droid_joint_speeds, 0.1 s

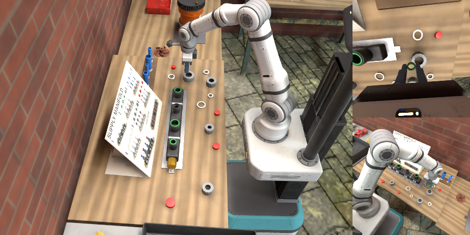R joints 40 24 109 0 47 -37, 440 -319 101, 0 -1 -100, -5 -100 1, 23. Torso joints 429. Base. Camera 476 941 1276, 1 -63 -78, -100 -2 1

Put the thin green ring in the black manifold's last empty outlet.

[-0.42, -0.27, 0.25, 0.00, 0.02, 0.42, 0.83, 0.000, 0.000, 0.000, 0.00]
